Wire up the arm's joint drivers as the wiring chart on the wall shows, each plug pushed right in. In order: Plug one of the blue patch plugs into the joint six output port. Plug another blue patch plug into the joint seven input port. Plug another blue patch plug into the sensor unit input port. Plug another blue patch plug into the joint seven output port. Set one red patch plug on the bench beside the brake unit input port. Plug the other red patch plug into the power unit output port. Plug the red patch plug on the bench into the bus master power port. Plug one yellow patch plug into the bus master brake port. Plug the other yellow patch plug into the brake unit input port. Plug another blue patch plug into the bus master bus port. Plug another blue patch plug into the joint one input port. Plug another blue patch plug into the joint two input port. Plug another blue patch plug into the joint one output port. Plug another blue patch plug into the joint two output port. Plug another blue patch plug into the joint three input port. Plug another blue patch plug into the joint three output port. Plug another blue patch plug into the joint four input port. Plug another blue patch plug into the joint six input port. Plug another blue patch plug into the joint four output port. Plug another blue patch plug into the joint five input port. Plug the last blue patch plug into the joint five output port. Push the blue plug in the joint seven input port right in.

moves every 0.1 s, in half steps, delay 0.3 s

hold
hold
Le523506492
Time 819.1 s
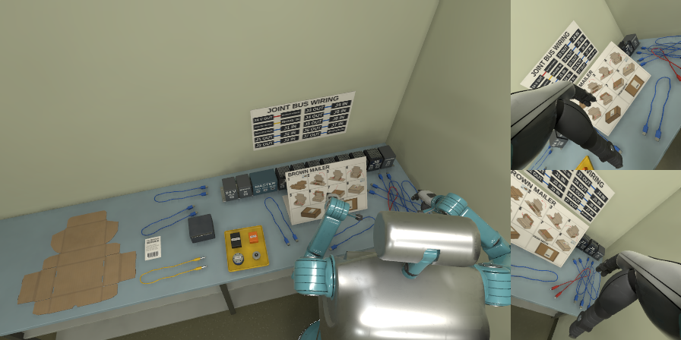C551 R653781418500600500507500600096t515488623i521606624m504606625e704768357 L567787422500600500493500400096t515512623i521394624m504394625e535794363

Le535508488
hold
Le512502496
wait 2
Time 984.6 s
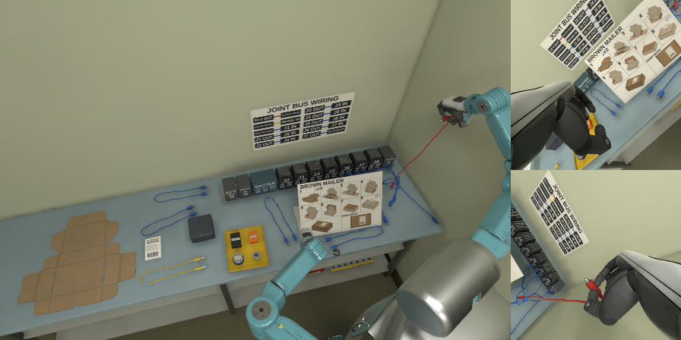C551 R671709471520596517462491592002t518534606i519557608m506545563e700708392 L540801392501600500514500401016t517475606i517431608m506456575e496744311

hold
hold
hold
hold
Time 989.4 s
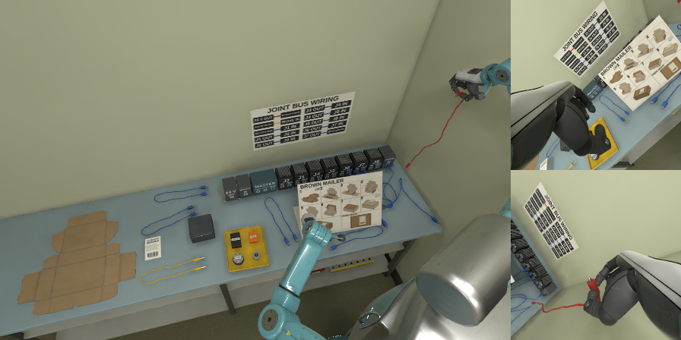C551 R671682471520596517462491592003t518534607i519558608m506545563e701674388 L540773392501600500514500401016t517475606i517431608m506456575e507740305

hold
hold
hold
hold
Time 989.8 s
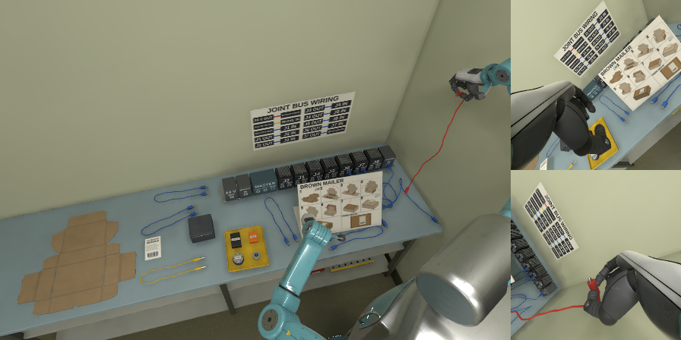C551 R671682471520596517462491592003t518534607i519558608m506545563e701674388 L540773392501600500514500401016t517475606i517431608m506456575e507740305

hold
hold
hold
hold
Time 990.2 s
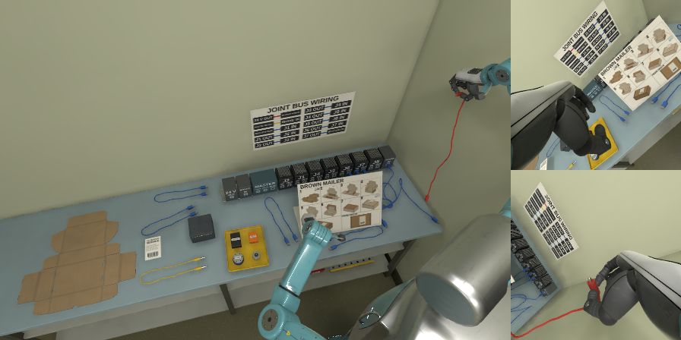C551 R671682471520596517462491592003t518534607i519558608m506545563e701674388 L540773392501600500514500401016t517475606i517431608m506456575e507740305

hold
hold
hold
hold
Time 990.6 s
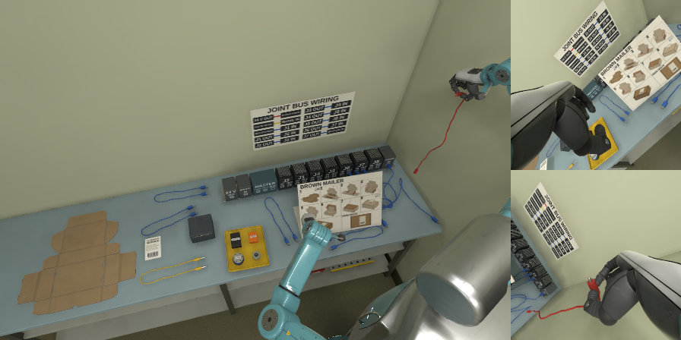C551 R671682471520596517462491592003t518534607i519558608m506545563e701674388 L540773392501600500514500401016t517475606i517431608m506456575e507740305

hold
hold
hold
hold
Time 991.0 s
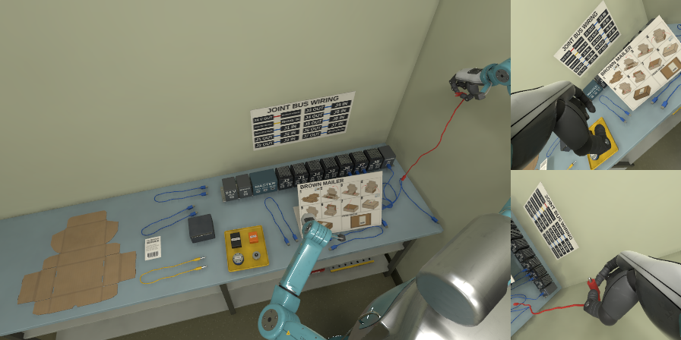C551 R671682471520596517462491592003t518534607i519558608m506545563e701674388 L540773392501600500514500401016t517475606i517431608m506456575e507740305

hold
hold
hold
hold
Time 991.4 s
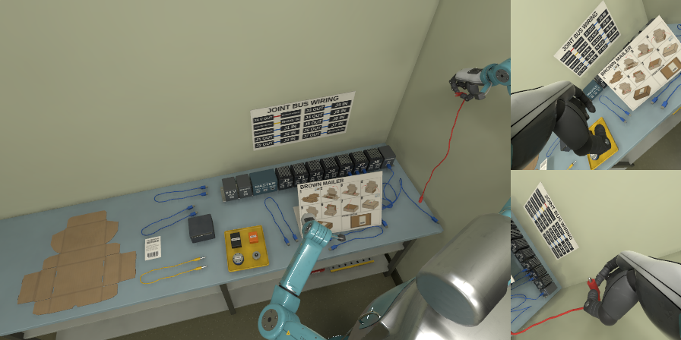C551 R671682471520596517462491592003t518534607i519558608m506545563e701674388 L540773392501600500514500401016t517475606i517431608m506456575e507740305

hold
hold
hold
hold
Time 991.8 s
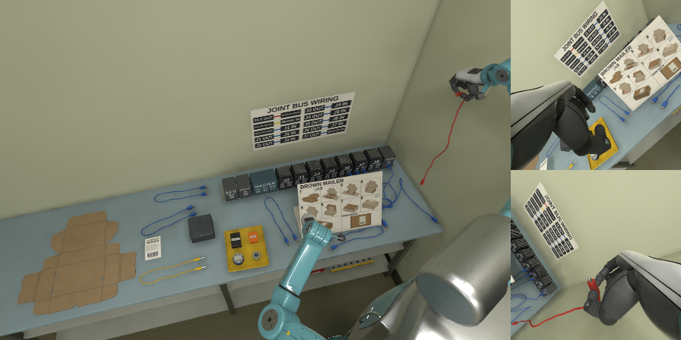C551 R671682471520596517462491592003t518534607i519558608m506545563e701674388 L540773392501600500514500401016t517475606i517431608m506456575e507740305

hold
hold
hold
hold
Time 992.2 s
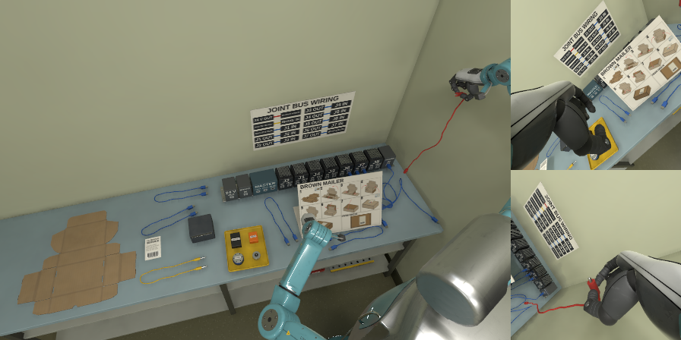C551 R671682471520596517462491592003t518534607i519558608m506545563e701674388 L540773392501600500514500401016t517475606i517431608m506456575e507740305

hold
hold
hold
hold
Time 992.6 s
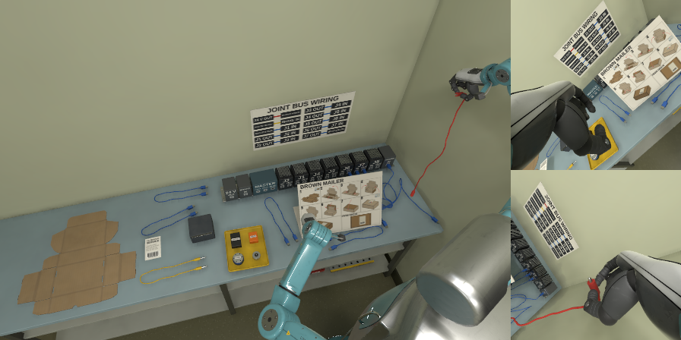C551 R671682471520596517462491592003t518534607i519558608m506545563e701674388 L540773392501600500514500401016t517475606i517431608m506456575e507740305

hold
hold
hold
hold
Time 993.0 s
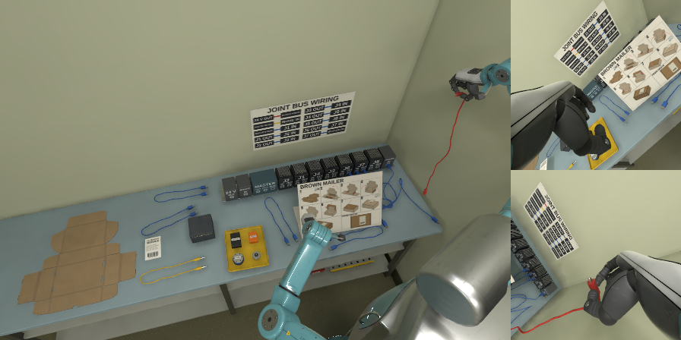C551 R671682471520596517462491592003t518534607i519558608m506545563e701674388 L540773392501600500514500401016t517475606i517431608m506456575e507740305

hold
hold
hold
hold
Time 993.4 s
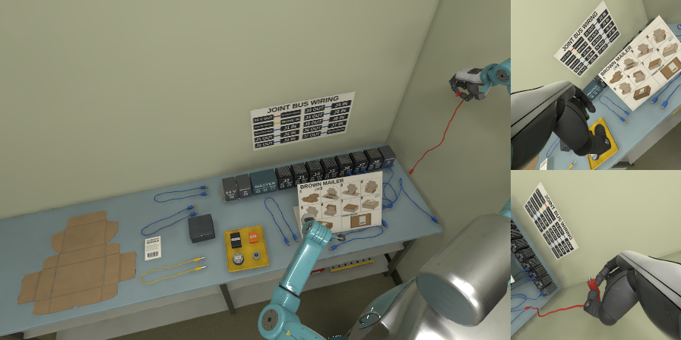C551 R671682471520596517462491592003t518534607i519558608m506545563e701674388 L540773392501600500514500401016t517475606i517431608m506456575e507740305

hold
hold
hold
hold
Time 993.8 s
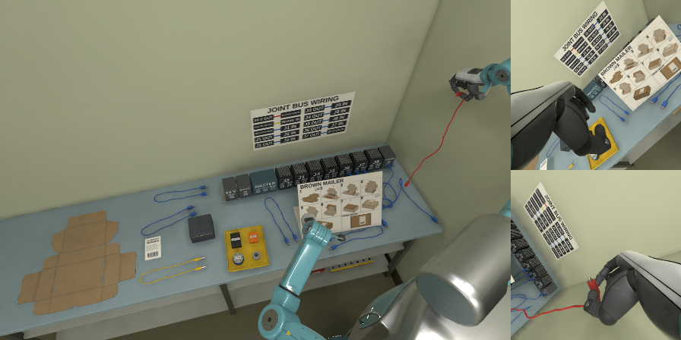C551 R671682471520596517462491592003t518534607i519558608m506545563e701674388 L540773392501600500514500401016t517475606i517431608m506456575e507740305

hold
hold
hold
hold
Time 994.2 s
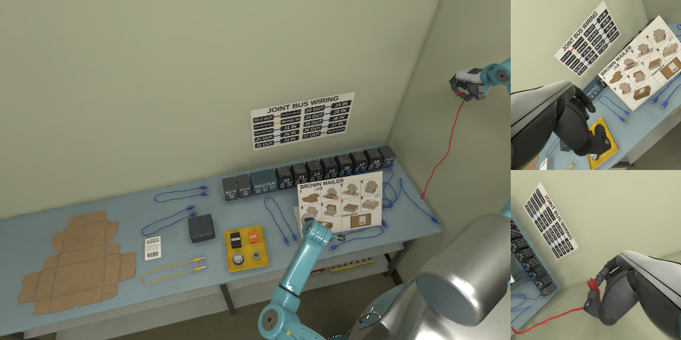C551 R671682471520596517462491592003t518534607i519558608m506545563e701674388 L540773392501600500514500401016t517475606i517431608m506456575e507740305

hold
hold
hold
hold
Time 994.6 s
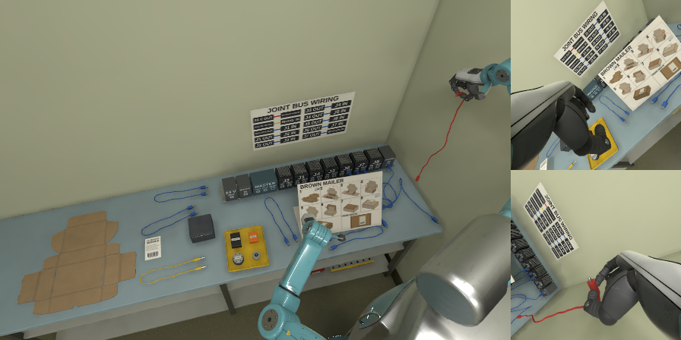C551 R671682471520596517462491592003t518534607i519558608m506545563e701674388 L540773392501600500514500401016t517475606i517431608m506456575e507740305

hold
hold
hold
R497496500
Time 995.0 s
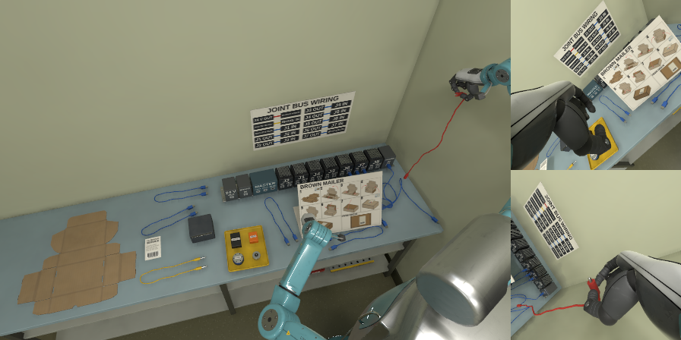C551 R671682471520596517462491592003t518534607i519558608m506545563e701674388 L540773392501600500514500401016t517475606i517431608m506456575e507740305

R491488496502498504500e500486493
R484480491503496507500e503476482
R482474485504494508500e506472477
R482474477506494509500e511474471
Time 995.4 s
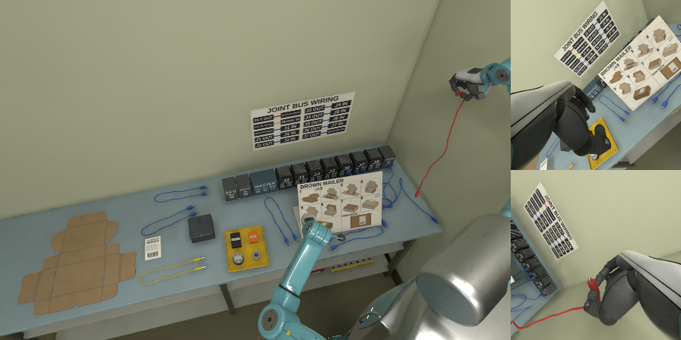C551 R670681471520596518462491592003t518534607i519558608m506545563e701674388 L540773392501600500514500401016t517475606i517431608m506456575e507740305

R485480472506496512500e517480463
R495488469506498512500e522486459
R503494468506500512500e526494457
R507504466505502513500e529498452
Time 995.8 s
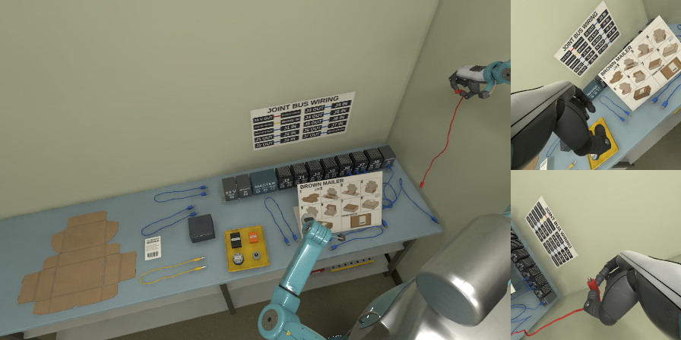C551 R666676467513597522459485590003t518534607i519558608m506545563e702669383 L540773392501600500514500401016t517475606i517431608m506456575e507740305

R513512465505502513500t501505498i500495497e530502448
R518520464505504511500t501506497i500494496e530504440
R521526463505504511500e528508439
R519532462505504511500e528510436
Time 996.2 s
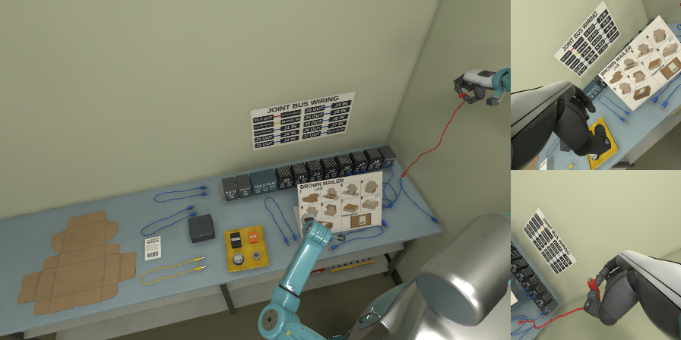C551 R667676461504596526462477589003t518534607i519558608m506545563e708667374 L540773392501600500514500401016t517475606i517431608m506456575e507740305

R519536462505506511500t501507497i501493496e524514439
R517536466504506508500t501506498i501495497e520514443
R514534470504504508500t500507497i501493496e516514450
R510528475503502507500t501509496i502492496
